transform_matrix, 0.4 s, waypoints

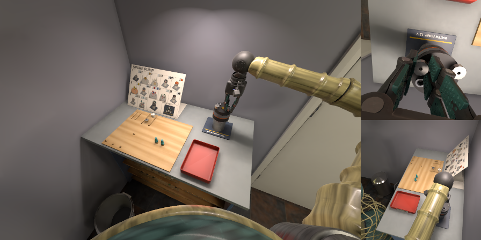R 638 -405 1079, 0 0 -100, 71 71 0, 21. Base. Head -13 43. Camera 131 -20 1523, 71 -16 -68, -23 -97 0
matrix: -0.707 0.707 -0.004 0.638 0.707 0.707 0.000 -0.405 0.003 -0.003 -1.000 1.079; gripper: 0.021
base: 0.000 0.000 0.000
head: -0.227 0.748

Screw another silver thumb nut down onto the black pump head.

matrix: 0.047 0.999 -0.006 0.638 0.999 -0.047 0.002 -0.405 0.002 -0.006 -1.000 1.078; gripper: 0.013
